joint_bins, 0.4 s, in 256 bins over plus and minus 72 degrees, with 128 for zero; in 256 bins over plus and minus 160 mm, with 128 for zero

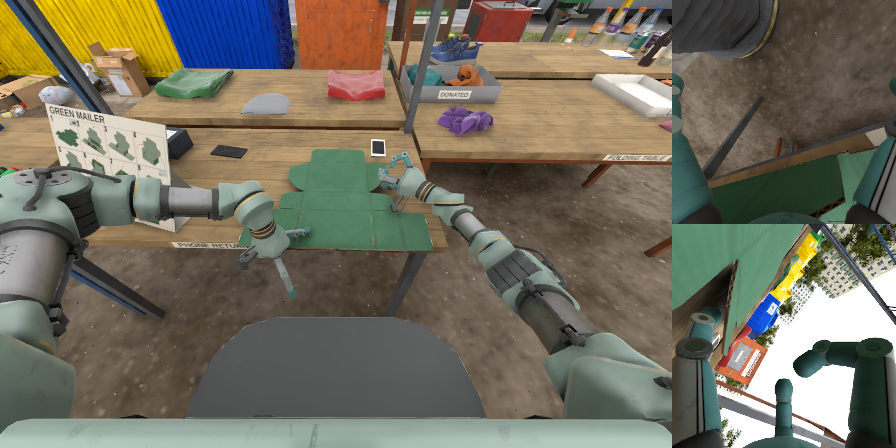R joints 49 24 -46 47 -36 41 51, 748 -144 895, 70 72 2, -13 10 99, 64, tips 0 -82 146, 16 10 108, -17 9 108. L joints 83 37 -109 104 -118 74 134, 452 152 781, -4 -12 -99, 7 99 -12, 142, tips 0 109 127, 93 -53 131, -105 -61 117. Torso joints 349. Base. Head 0 50. Camera 103 0 1379, 64 0 -77, 0 -100 0

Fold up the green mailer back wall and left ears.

133 130 127 125 128 152 121 114 128 128 128 128 128 128 128 128 128 128 128 128 128 128 128 128 255 128 128 128 128 128 128 128 128 128 128 128 128 128 128 128
